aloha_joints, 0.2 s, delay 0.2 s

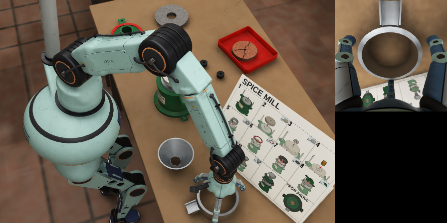R joints 55 44 97 12 35 -124, 277 -439 38, 0 0 -100, 51 86 0, 142, tips 0 -88 144, 77 44 143, -76 44 144. Torso joints 269. Base. Camera -63 -894 1275, 20 54 -82, 94 -34 0
[0.960, 0.770, 1.686, 0.206, 0.613, -2.159, 1.00, 0.000, -0.088, 0.144, 0.077, 0.044, 0.143, -0.076, 0.044, 0.144, 0.269, 0.000, 0.000, 0.000]

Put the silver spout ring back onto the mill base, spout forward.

[0.960, 0.769, 1.686, 0.206, 0.613, -2.159, 0.89, 0.000, -0.077, 0.146, 0.060, 0.035, 0.147, -0.060, 0.035, 0.147, 0.269, 0.000, 0.000, 0.000]
